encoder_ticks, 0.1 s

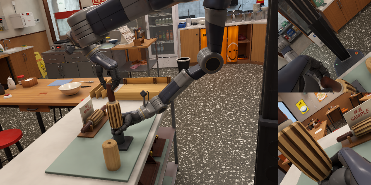R joints 17 13 -44 36 142 -37 -67, 482 22 82, 8 93 -35, 100 -9 0, 0, tips 16 36 122, 17 53 124, 6 45 62, -10 43 55, -22 42 51. L joints -6 74 -82 32 101 -107 -135, 479 6 289, 0 0 -100, 99 10 0, 18, tips 15 -29 124, 24 -63 126, 6 -61 125, -10 -42 56, -22 -42 50. Torso joints 806. Base. Camera -44 722 581, 45 -82 -36, -89 -44 -12
2246,2199,1546,2463,3662,1629,1288,0,16,36,122,17,53,124,6,45,62,-10,43,55,-22,42,51,1980,2890,1114,2408,3195,827,516,18,15,-29,124,24,-63,126,6,-61,125,-10,-42,56,-22,-42,50,806,0,0,2048

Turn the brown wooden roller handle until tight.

2248,2202,1546,2460,3661,1626,1290,0,16,49,118,18,44,121,6,45,63,-10,44,55,-21,41,51,1993,2887,1118,2428,3195,837,539,4,15,-30,124,24,-62,126,6,-60,125,-11,-43,56,-22,-42,50,806,0,0,2048
